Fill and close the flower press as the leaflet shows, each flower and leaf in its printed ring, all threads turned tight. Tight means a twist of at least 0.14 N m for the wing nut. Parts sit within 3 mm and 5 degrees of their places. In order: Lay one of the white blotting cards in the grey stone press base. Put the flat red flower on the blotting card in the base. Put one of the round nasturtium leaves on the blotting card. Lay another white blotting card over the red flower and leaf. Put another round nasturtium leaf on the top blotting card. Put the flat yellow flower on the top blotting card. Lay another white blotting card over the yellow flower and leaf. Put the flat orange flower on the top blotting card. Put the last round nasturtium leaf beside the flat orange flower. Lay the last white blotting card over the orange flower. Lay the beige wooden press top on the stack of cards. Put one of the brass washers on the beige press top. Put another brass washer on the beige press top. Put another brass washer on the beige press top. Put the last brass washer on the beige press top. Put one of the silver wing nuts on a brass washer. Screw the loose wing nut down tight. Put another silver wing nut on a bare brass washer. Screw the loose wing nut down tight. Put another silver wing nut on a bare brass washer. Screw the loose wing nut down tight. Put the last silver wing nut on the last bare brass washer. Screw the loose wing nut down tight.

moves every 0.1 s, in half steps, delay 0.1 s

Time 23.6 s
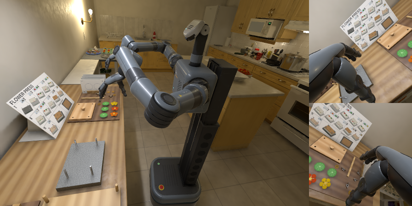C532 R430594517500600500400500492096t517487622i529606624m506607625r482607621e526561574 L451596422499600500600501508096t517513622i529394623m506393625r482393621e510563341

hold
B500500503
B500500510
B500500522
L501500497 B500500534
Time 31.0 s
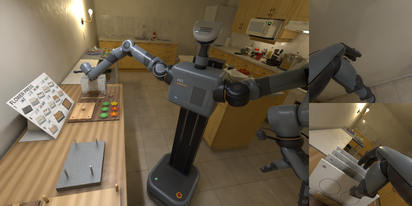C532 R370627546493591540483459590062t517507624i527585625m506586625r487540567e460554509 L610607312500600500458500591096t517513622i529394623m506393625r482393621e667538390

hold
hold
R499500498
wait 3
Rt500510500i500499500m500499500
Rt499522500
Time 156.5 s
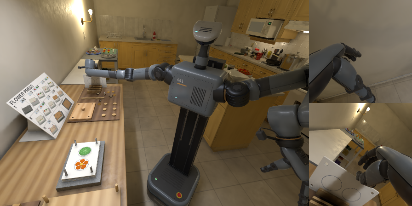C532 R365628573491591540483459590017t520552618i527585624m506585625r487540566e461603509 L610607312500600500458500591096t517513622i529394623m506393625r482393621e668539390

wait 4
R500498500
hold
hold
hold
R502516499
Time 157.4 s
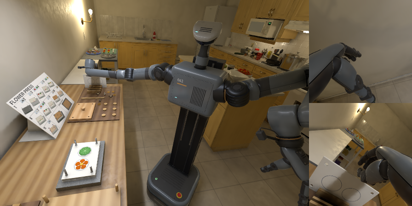C532 R365628573491591540483459590011t521557616i527585624m506585625r487540566e461602509 L610607312500600500458500591096t517513622i529394623m506393625r482393621e668539390

R501534497
R499542498
R498538501
R499530503
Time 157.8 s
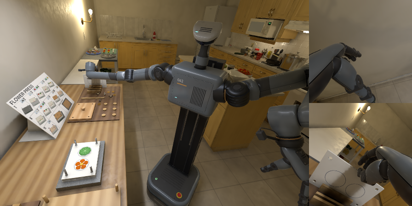C532 R365634572491591540483459590011t521557616i527585624m506585625r487540566e461604508 L610607312500600500458500591096t517513622i529394623m506393625r482393621e668539390

R500524506
R500512506
hold
hold
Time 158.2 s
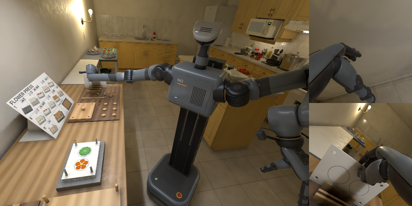C532 R365638574491591540483459590011t521557616i527585624m506585625r487540566e461605507 L610607312500600500458500591096t517513622i529394623m506393625r482393621e668539390

hold
Ri499490500m500490500
Ri499494502m500491501
Ri499494502m500491501
Ri499494501m500491500
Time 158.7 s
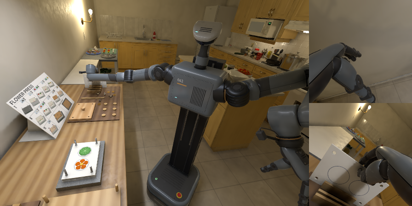C532 R365638573491591540483459590004t521557616i526579626m506577625r487540566e461605507 L610607312500600500458500591096t517513622i529394623m506393625r482393621e668539390

Ri499491500m500490499
Ri499490500m500490499
Rt500500499i499490499m500490498
R500502500t500502497i499489498m500489497
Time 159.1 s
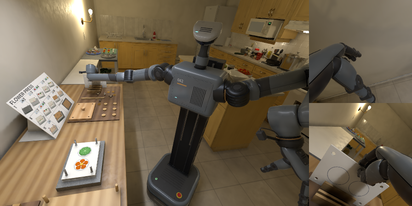C532 R365638573491591540483459590000t521555617i526570627m506569626r487540566e461605507 L610607312500600500458500591096t517513622i529394623m506393625r482393621e668539390

Rt501504496i499490498
Rt501508495
Rt502512494
Rt502515493
R500500500
R500482500
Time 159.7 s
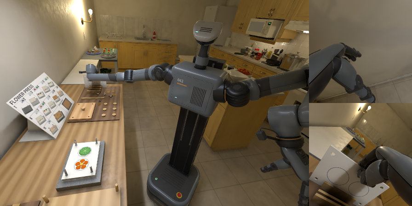C532 R365638573491591540483459590000t521554616i525567626m506567626r487540566e461605507 L610607312500600500458500591096t517513622i529394623m506393625r482393621e668539390

R500458500t501503498
R500438500t501504498
R503432497499498498500
R507438480497488497500t501508497
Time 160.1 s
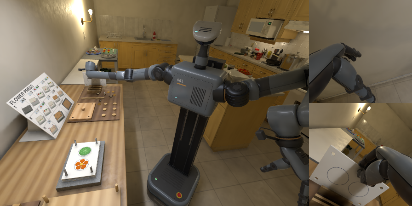C532 R364631574491591540483459590000t521553617i525567626m506567626r487540566e461603509 L609607312500600500458500591096t517513622i529394623m506393625r482393621e668539390

R512448462491474495500t501510496m500494498
R522472445486460493500t500513495
R529490429484450492500
R533502423483446490500e566544533
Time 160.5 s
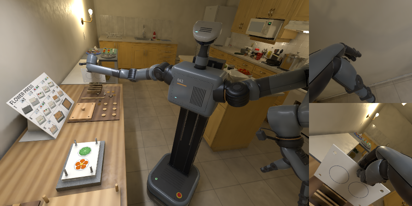C532 R367620565488594532465465587000t521554618i525568627m506566626r487540566e469607516 L610607312500600500458500591096t517513622i529394623m506393625r482393621e668539390

R531504420483444490500e557534526
R529504419484444487500e546528517
R529506419483442485500e538522512
R528506417485442485500
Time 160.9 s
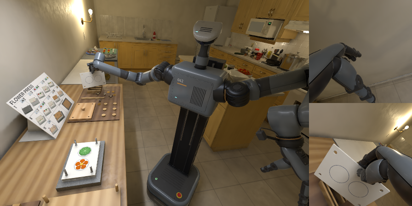C532 R373621548485598516431478569000t521555618i525569627m506567626r487540566e481615522 L610607312500600500458500591096t517513622i529394623m506393625r482393621e668539390

R526506417487444484500
R525506416488444481500
R525506416488442481500
R525508416490442480500
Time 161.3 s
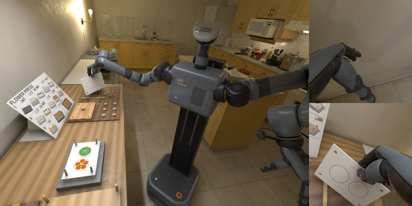C532 R380622530493600502407492536000t521555618i525569627m506567626r487540566e486617523 L610607312500600500458500591096t517513622i529394623m506393625r482393621e668539390

R525508416493444479500
R524506414495444478500
R526506411498442479500
R525506409500442478500
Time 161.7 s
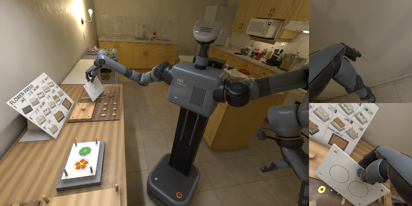C532 R386623512507600498400507495000t521555618i525569627m506567626r487540566e485616523 L610607312500600500458500591096t517513622i529394623m506393625r482393621e668539390

R525506409502442480500
R526506411504444479500e469476493
R527506410505444481500
R527506410507444482500
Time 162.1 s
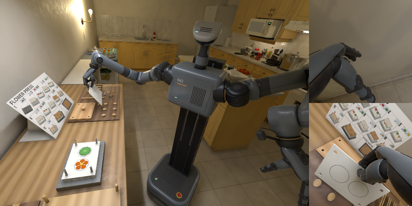C532 R392624494521597507413522455000t521555618i525569627m506567626r487540566e479612522 L610607312500600500458500591096t517513622i529394623m506393625r482393621e668539390

R527506410510444483500e461460490
R527506409511444485500e460446493
R529508410513444484500e458452483
R529508410514444487500e454444478
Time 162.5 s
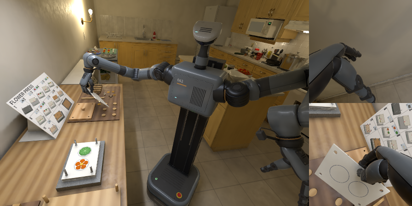C532 R398625475526593525442536427000t521555618i525569627m506567626r487540566e471604520 L610607312500600500458500591096t517513622i529394623m506393625r482393621e668539390

R531508409515444489500e455438476
R531506409516444491500e452440464
R531506409517444493500e454456452
R532508411517444495500
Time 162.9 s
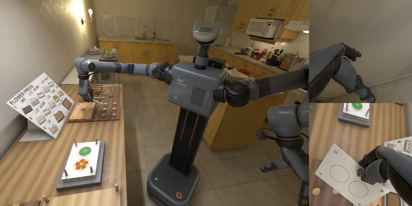C532 R404627457519587547480550416000t521555618i525569627m506567626r487540566e461592514 L610607312500600500458500591096t517513622i529394623m506393625r482393621e668539390

R533506413518444497500
R534506412517444499500e462478436
R535506414518444501500e463484429
R535508414517444504500e469494426
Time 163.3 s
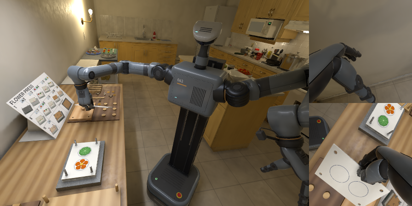C532 R411628439498578562516562423000t521555618i525569627m506567626r487540566e452585501 L610607312500600500458500591096t517513622i529394623m506393625r482393621e668539390

R535506414516444506500e473494427
R536506415516444508500e477494425
R535508418517446510500e482498427
R537508417515444511500e486494426
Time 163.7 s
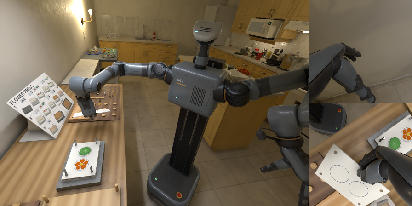C532 R417629420467568565541572445000t521555618i525569627m506567626r487540566e446584485 L610607312500600500458500591096t517513622i529394623m506393625r482393621e668539390

R538508419514444512500e490488430
R536506420513444514500e494488435
R535508423511444517500e499502435
R535508423510444518500e503514440
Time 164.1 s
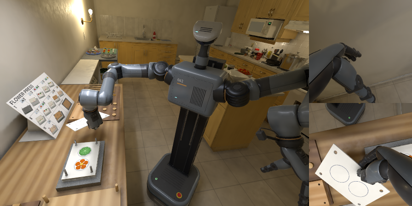C532 R423631402437557552551582473000t521555618i525569627m506567626r487540566e443582469 L610607312500600500458500591096t517513622i529394623m506393625r482393621e668539390

R535508423507444517500e505514446
R535508423505442517500
R533508423504442520500
R530508427504444520500
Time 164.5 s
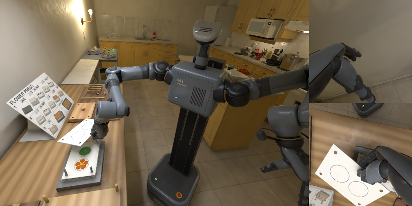C532 R430632384414545524546589500000t521555618i525569627m506567626r487540566e444585456 L610607312500600500458500591096t517513622i529394623m506393625r482393621e668539390

R528508432503448518500
R520516450501462513500
R513522469501476508500
R505518487502488504500
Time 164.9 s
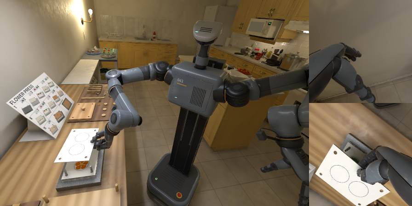C532 R435634369406533491531594516000t521555618i525569627m506567626r487540566e446587448 L610607312500600500458500591096t517513622i529394623m506393625r482393621e668539390

hold
hold
hold
R500500500
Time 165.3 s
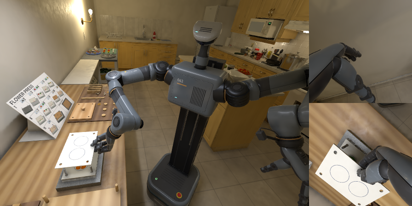C532 R436636367406531487528594519000t521555618i525569627m506567626r487540566e447588447 L610607312500600500458500591096t517513622i529394623m506393625r482393621e668539390

hold
R500502500
R504516500500498500500
R510530502
R508532503500498500500
R504528500
